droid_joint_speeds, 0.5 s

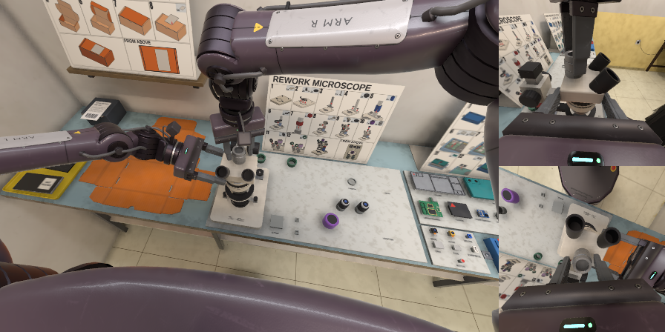R joints 116 -5 -108 83 -73 28 153, 448 94 257, 0 0 -100, -42 91 0, 45. L joints 93 74 -124 111 -11 44 -127, 428 134 205, 3 -94 -34, -100 -3 -2, 75. Torso joints 731. Base. Camera 127 15 671, 56 9 -82, 16 -99 0

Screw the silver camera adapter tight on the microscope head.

[0.27, -0.10, -0.31, 0.08, 0.42, 0.28, -1.83, 0.59, 0.00, 0.00, 0.00, 0.00, 0.00, 0.00, 0.00, 0.40, 0.000, 0.000, 0.000, 0.000]
